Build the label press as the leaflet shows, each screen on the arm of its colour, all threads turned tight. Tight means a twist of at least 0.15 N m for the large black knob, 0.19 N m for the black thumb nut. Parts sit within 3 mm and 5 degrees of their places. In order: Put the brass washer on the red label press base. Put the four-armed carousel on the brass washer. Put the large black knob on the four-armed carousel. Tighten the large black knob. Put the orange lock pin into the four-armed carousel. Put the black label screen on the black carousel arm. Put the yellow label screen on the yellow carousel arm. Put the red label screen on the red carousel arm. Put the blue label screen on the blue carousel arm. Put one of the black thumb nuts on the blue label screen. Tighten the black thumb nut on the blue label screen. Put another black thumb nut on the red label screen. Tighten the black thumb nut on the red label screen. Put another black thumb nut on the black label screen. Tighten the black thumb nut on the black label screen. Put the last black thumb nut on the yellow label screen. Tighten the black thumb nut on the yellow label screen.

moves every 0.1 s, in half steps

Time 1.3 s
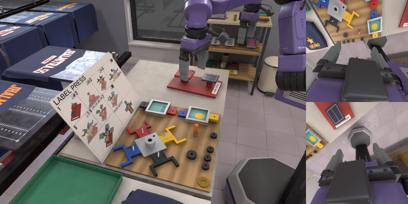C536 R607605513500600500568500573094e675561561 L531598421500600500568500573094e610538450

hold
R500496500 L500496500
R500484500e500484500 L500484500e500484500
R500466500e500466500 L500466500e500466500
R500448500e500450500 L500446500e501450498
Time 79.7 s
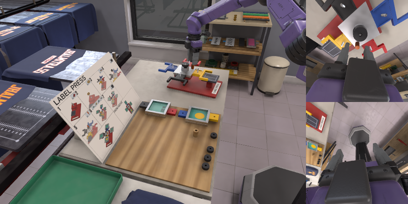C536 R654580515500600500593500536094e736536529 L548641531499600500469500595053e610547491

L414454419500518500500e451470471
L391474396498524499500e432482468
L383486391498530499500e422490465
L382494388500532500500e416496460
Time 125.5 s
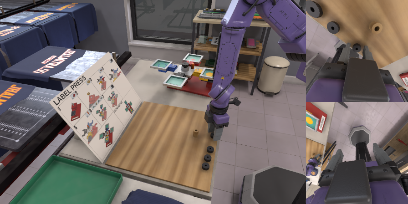C536 R653580515500600500593500536094e736536529 L557670418500600500475500597040e569532426

L500514500
L500508500
hold
hold
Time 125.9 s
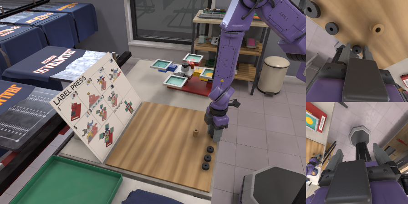C536 R653580515500600500593500536094e736536529 L557672418500600500475500597040e568534424

hold
L500500500500500500460
hold
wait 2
L503498500
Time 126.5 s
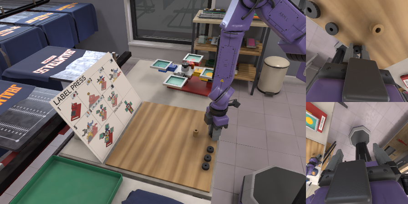C536 R653580515500600500593500536094e736536529 L557672418500600500475500597024e568534424

L503486500
L500470503
L493446520500498500500
L486432544
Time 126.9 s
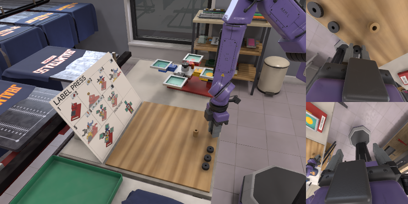C536 R653580515500600500593500536094e736536529 L556666419499600500475500597024e571530428

L476430583500494500500
L467436614500492500500
L462442636501490498500
L460444645501490498500
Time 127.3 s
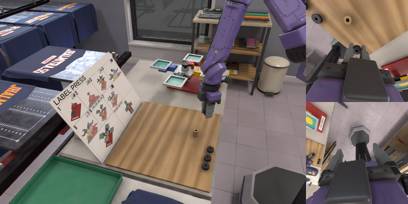C536 R653580515500600500593500536094e736536529 L551655438500600499470500595024e583525453

L460446648501490498500
L459446649501488498500e579516592
L457450651503488500500e567522576
L456452652503486500500
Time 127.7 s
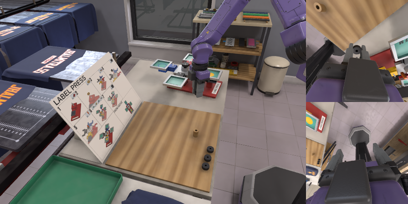C536 R654580515500600500593500536094e736536529 L544646463500600499464501593024e597528471

L455458654502486501500
L455462654502486501500
L455470654502486501500e507542541
L455474654503488500500e493550539
